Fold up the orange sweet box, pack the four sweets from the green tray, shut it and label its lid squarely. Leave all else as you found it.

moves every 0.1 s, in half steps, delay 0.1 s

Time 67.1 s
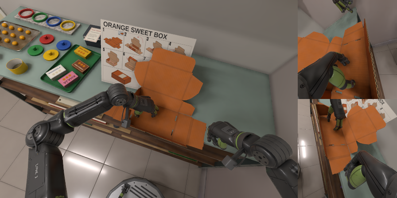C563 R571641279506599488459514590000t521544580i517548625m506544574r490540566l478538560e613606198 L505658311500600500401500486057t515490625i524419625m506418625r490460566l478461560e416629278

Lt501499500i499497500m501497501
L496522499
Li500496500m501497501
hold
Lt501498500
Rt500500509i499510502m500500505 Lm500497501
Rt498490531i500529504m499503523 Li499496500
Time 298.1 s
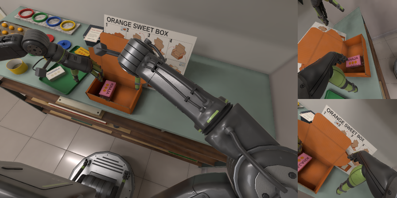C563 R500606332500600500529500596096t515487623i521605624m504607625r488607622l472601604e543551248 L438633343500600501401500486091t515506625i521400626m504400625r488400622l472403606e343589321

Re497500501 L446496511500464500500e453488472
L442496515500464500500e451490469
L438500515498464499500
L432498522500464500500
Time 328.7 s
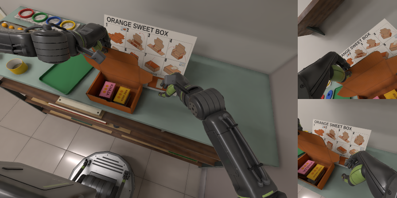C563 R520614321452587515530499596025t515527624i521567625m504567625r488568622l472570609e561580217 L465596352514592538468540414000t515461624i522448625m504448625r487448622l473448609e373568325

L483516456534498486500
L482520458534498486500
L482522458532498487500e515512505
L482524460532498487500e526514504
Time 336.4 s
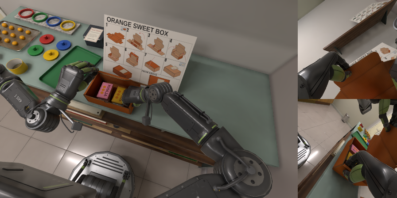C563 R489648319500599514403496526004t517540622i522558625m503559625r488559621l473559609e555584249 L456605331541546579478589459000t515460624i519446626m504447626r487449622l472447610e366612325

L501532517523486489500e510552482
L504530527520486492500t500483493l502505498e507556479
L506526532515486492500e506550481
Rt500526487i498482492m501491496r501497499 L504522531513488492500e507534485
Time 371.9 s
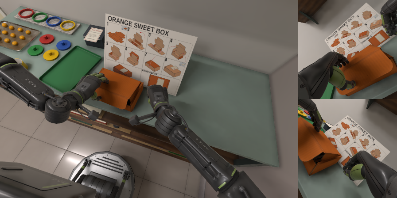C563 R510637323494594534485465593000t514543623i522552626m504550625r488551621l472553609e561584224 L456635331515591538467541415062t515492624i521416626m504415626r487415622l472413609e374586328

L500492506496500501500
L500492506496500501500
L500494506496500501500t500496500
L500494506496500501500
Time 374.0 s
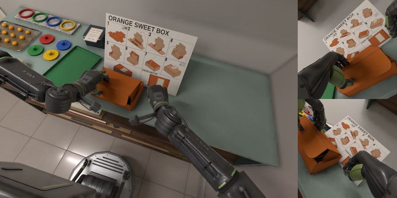C563 R510637323494594534485465593000t514543623i521552626m504550625r488551621l472553609e561584224 L457633334512594530465533412046t515484624i521424625m504422625r487426622l473424609e372584328

L497494501499500502500l500503500
Lt500496500r500502500
Lt500498500
Li500500499
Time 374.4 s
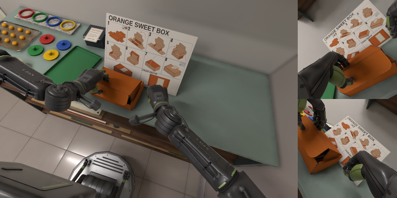C563 R510637323494594534485465593000t514543623i521552626m504550625r488551621l472553609e561584224 L457632334511595530465532412042t515482625i521426625m504425625r487429622l473427609e372583328

Lt500499500
Rt500502500 L498498499i500499500
Rt500493502i501511502m500505501r499501501
Rt498470504i502538502m499527503r499510503l498505501
Rt500439496i501563492m498556498r497543502l491525502
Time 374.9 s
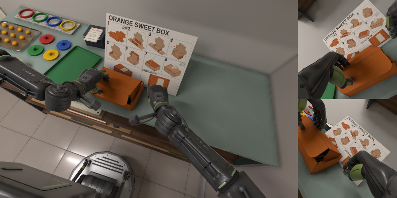C563 R510637323494594534485465593001t514540624i522558627m504553626r487552622l472553609e561584224 L457632334511595530465532412043t515483625i521425625m504425625r487429622l473427609e372583328

Rt499438488i500560483m500568485r498562493l492548493
Rt499453483i498539482m501554479r499562483l497558479
Rt500474485i498515490m502528484r503537483l503543477
Rt502488490i499508493l505521484
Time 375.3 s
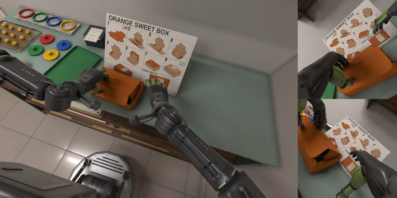C563 R510637323494594534485465593096t513472614i522625612m503625612r485618614l465609599e561584224 L457632334511595530465532412043t515483625i521425625m504425625r487429622l473427609e372583328

Rr502507494l504508491
Rr500505496l502505493
R496500501498504506500l501504495 Lm500499500
R492506506494510517500l501501499
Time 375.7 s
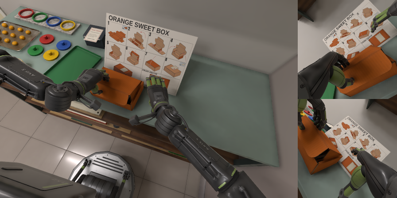C563 R510637323494594534486465593096t515464607i521630607m504630608r487630605l469624585e561584224 L457632334511595530465532412043t515483625i521425625m504425625r487429622l473427609e372583328

R489510509492512525500 Lt500499499
R488510511491512527500l500500501
R489510509491514528500l500501499 Lt500499500
R489510509491514528500
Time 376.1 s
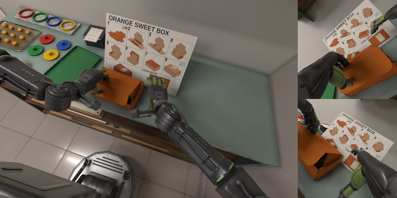C563 R507639325480593529501470596096t515464606i521630607m504630608r487631604l470624584e561585227 L457632334511595530465532412044t515484624i521425625m504424625r487429622l473427609e372583328

R489510509491514528500
R489510509491514528500
R489512509491514527500
R489512509491514527500
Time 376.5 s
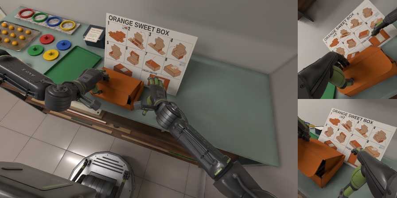C563 R504642327462589525517480596096t515464606i521630607m504630608r487631604l470624584e561587229 L457632334511595530465532412044t515484624i521425625m504424625r487429622l473427609e372583328

R489512509492514529500
R489512509492514529500
R487512508491514528500e497504514
R487512508491514528500
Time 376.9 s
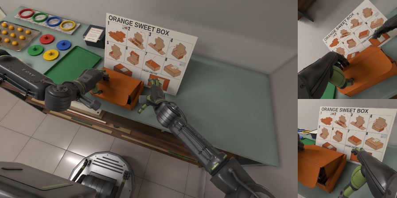C563 R501645330446581525531492595096t515464606i521630607m504630608r487631604l470624584e560589232 L457632334511595530465532412044t515484625i521425625m504424625r487429622l473427609e372583328

R489508507493510521500 Lt500501500i500498500m500498500r500492500l500492500
R495504503497506509500
R498500499499502502500 Li500498500l500494500
hold
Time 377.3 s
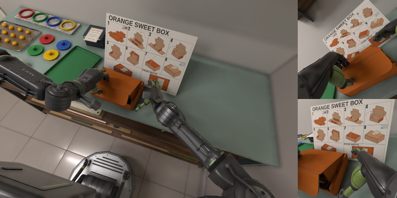C563 R500647331438574525537500593096t515464606i521630607m504630608r487631604l470624584e560591234 L457632334511595530465532412047t515485624i521423625m504423625r487422622l473420609e372583328

hold
hold
R496496499
Lt500499500
hold
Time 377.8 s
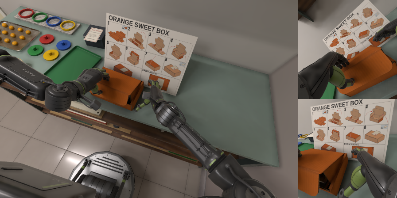C563 R500647331438574525537500593096t515464606i521630607m504630608r487631604l470624584e560591234 L457632334511595530465532412047t515485624i521423625m504423625r487421622l473420609e372583328

hold
R486506504499500497500
R476514509497500495500
R472516509499500496500
R474510508
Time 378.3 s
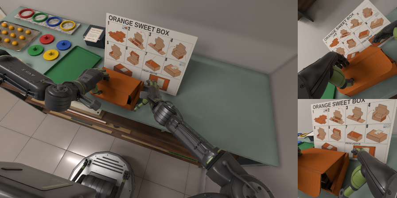C563 R497649332439576524537500593096t515464606i521630607m504630608r487631604l470624584e559591237 L457632334511595530465532412047t515485624i521423625m504423625r487421622l473420609e372583328

R477506507501500498500
R479506506
R477506507
R477504507
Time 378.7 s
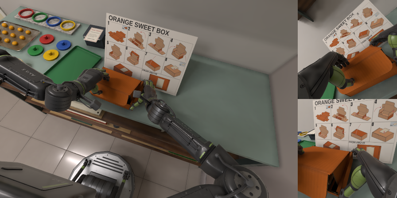C563 R493651334440577524537499593096t514464606i521631606m504630608r487631604l470624584e558594241 L457632334511595530465532412047t515485624i521423625m504423625r487421622l473420609e372583328

R484502503t501500500i500498501
hold
R494500498i500497502 Lt502498499
hold
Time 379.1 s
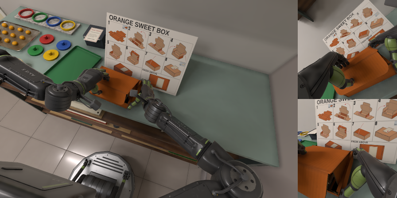C563 R490652335440577524537499593096t514463606i521631606m504630608r487631604l470624584e557595244 L457632334511595530465532412047t514485624i521423625m504423625r487421622l473420609e372583328

Ri500497502 Lt502498500
Rt501507507i500498502m500490509r500489509l502495505
Rt501508508m500498501r500494505l501496505
Rt501504503i500496503
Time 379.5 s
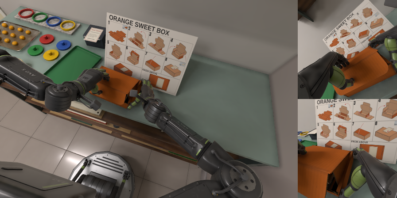C563 R490652335440576524537499593096t514464607i521631606m504628610r487629606l470623586e557595244 L457632334511595530465532412047t515484624i521423625m504423625r487421622l473420609e372583328

R496500499t501505503i500494504m500501497
Rt501506503
Rt501508505i500493505m500498501r500499501l500499501
Ri500493505m500497502r500498502l501499501
